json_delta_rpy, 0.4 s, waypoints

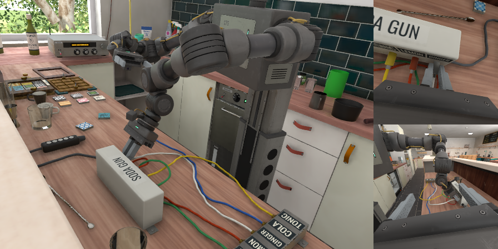R 472 -125 276, -12 99 -7, 97 13 20, 110. L 596 151 51, 58 14 -81, 24 -97 0, 14. Camera 774 854 526, -44 -79 -43, -89 44 9

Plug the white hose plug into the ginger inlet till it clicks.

{"right": {"position": {"x": -0.6, "y": 0.0, "z": 0.2}}, "left": {"position": {"x": -2.8, "y": -1.2, "z": -0.2}, "rotation": {"roll": 0.5, "pitch": 0.2, "yaw": 0.5}, "grip": 0.26}}
